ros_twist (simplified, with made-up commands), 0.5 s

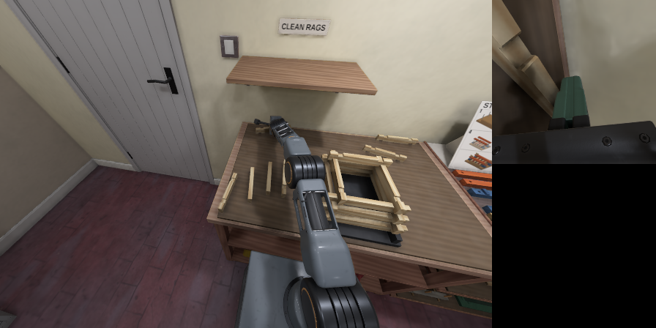R 834 186 852, 86 14 -49, 48 8 87, 0. Base. Camera 17 182 1398, 66 13 -74, 20 -98 0

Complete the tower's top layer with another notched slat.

twist: {linear: {x: -0.081, y: -0.013, z: 0.000}, angular: {x: -0.04, y: 0.29, z: 0.00}}
gripper: {position: 0.000}
cmd_vel: {linear: {x: 0.000, y: 0.000}, angular: {z: 0.000}}
